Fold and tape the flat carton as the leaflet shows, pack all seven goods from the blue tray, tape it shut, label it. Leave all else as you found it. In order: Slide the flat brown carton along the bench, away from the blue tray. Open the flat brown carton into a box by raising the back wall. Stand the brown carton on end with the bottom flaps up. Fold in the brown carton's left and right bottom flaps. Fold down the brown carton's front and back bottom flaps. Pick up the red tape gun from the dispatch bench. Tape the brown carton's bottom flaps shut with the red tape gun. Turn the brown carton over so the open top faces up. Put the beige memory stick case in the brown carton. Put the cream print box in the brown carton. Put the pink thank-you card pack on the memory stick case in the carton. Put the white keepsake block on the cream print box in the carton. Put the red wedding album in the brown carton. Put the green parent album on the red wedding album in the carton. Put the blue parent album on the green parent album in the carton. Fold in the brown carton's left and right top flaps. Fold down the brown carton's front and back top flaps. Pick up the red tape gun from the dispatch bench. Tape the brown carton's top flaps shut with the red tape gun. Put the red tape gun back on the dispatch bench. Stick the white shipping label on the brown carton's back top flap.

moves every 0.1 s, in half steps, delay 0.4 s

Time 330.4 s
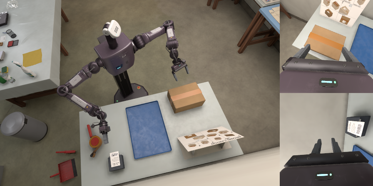C563 R403804297520525405495597524034e319760395 L561789429535577446416500445110e537748539

hold
hold
hold
R500498500
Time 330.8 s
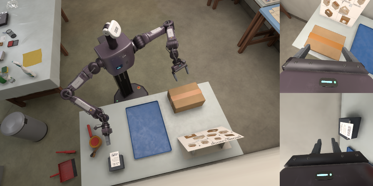C563 R403816297520524405495597524034e322766393 L561789429535577446416500445110e538748539

R500498500
hold
hold
R500534500e515514489
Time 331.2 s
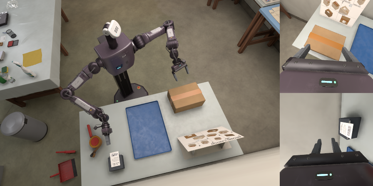C563 R403816297520524405495597524034e322766393 L561789429535577446416500445110e538748539

R501572496e531536479
R502586493e535544480
R501586496
R501582497
R502578495
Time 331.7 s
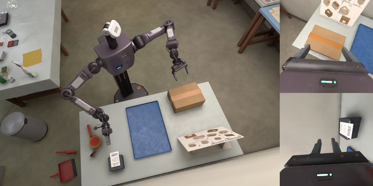C563 R403819297520524405495597524034e324767392 L561789429535577446416500445110e538748539

R504560482
R505538466
R507522464
R506512468
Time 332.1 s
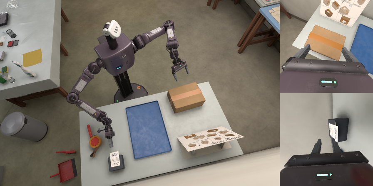C563 R404838295520524405495597524034e331777388 L561789429535577446416500445110e538748539

R504506473
R503502478
R502500489
hold
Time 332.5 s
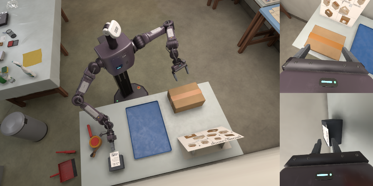C563 R405848289520524405495597524034e338784386 L561789429535577446416500445110e538748539

hold
R499498503500500500466
hold
hold
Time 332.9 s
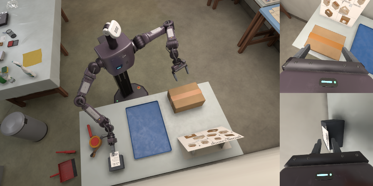C563 R406850284520524405495597524034e342786385 L561789429535577446416500445110e538749539

hold
hold
hold
hold
hold
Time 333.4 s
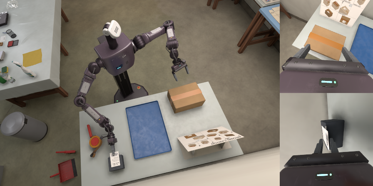C563 R406850284520524405495597524016e342786385 L561789429535577446416500445110e538749539

hold
hold
hold
hold
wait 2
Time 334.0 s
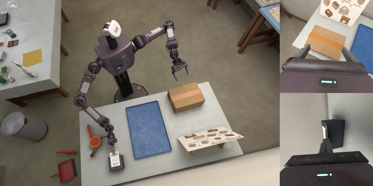C563 R406849284520524405495597523000e342786385 L561789429535577446416500445110e538748539

R498490505
R498476507
R498464511
R494456513
R495448516
R496440518
R496436520
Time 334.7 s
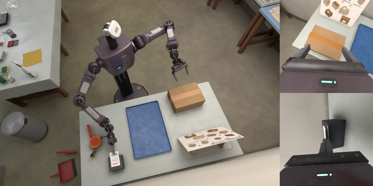C563 R406847284520524405495597524000e340785386 L561789429535577447416500445110e538748539

R494432521
R494428525e470456510
R493422530
R494416532
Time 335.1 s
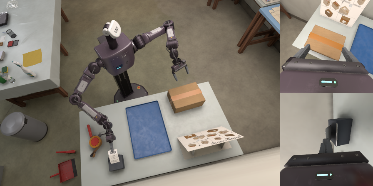C563 R405837288520524405495597524000e334779387 L561789429535577446416500445110e538748539

R493410530
R495404523
R496398514
R498394507
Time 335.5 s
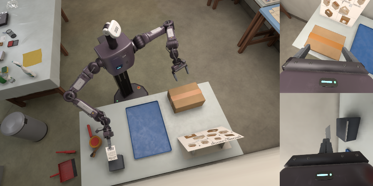C563 R404821293520524405495597524000e326769390 L561789429535577446416500445110e538748539

R499390503
R498388501
R498398501
R499438503
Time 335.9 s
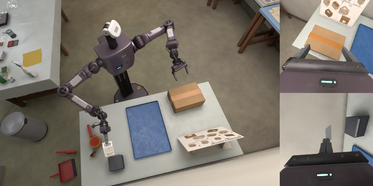C563 R403800298520524405495597524000e319759396 L561789429535577446416500445110e538748539

R499480503
hold
R498500501
B500501500
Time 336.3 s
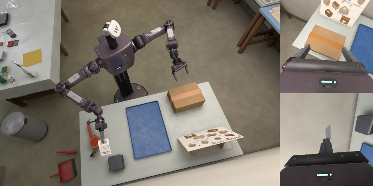C563 R403776298520524405495597523000e316755398 L561789429535577446416500445110e538748539

B500506500
B501515500
B501527500
B501537500
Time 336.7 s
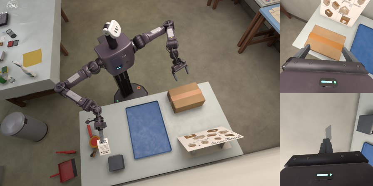C563 R403773298520524405495597524000e317754398 L561789429535577446416500445110e538748539

B501546500
B502552500
B502556499
B502558499
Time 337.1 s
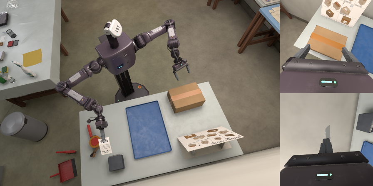C563 R407774300520524405496597524000e322754401 L565788431535577447416501446110e543748542

B502558499
B502556500
B502551500
B502545500
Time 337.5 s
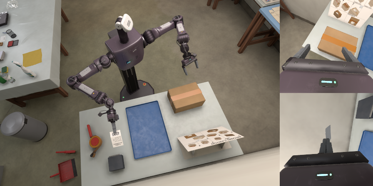C563 R428773313520524405495597524000e341754413 L586789444535577446416500445110e562748554

B501537500
B501528500
B501517500
B500507500
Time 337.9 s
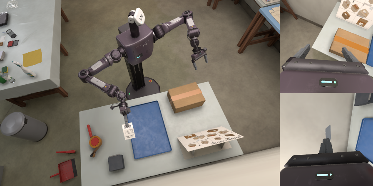C563 R449773326519524405495597524000e362754426 L607789456535577446416500446110e584748566

hold
hold
hold
hold
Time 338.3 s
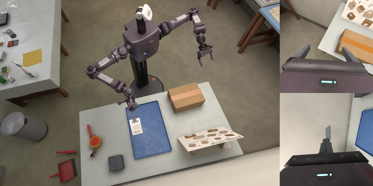C563 R461773333519524405495597524000e374754433 L619789463535577446416500446110e595748572

hold
hold
hold
hold
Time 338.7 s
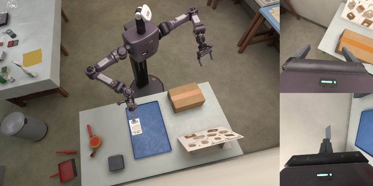C563 R459774332519524405495597524000e374754433 L617789463535577446416500446110e595748573

R539512533500482500500 L490504489503486508493
R584524566501464502500 L483512476505474515487
R596530577501458504500 L480514471508470516500e518438428
R596528577501458504500 L480514471508468518480e514446423
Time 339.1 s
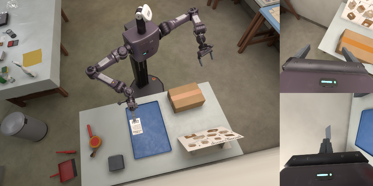C563 R461773332520524405495597524000e374754433 L618789463535577446416500446110e595748573

R597528579503458501500 L480514471506468519500e508448423
R595528580503458501500 L478512474506470517494
R593528580501456502500 L476512474506470517500
R593526580501456502500 L478512474506468517493
